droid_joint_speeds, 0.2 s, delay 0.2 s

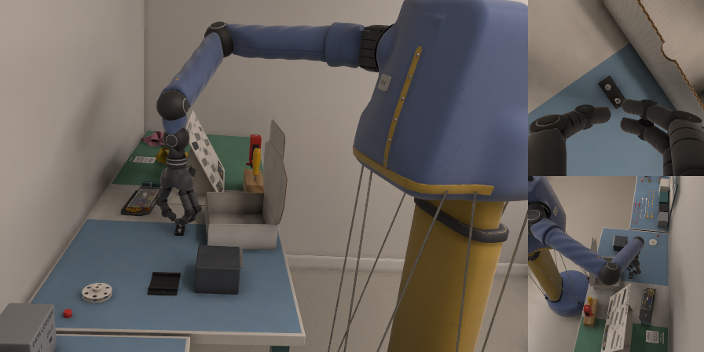R joints 89 45 -114 108 -66 -6 20, 674 -267 45, -3 2 -100, -65 75 3, 14, tips 0 -19 159, 15 18 160, -15 18 160. Torso joints 859. Camera 839 1090 666, -29 -90 -32, -96 28 8

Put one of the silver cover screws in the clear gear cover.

[-0.05, -0.02, -0.01, -0.02, 0.03, -0.03, -0.01, 0.90, 0.000, 0.000, 0.000, 0.000, 0.000, 0.000, 0.000, 0.000, 0.000, 0.000]
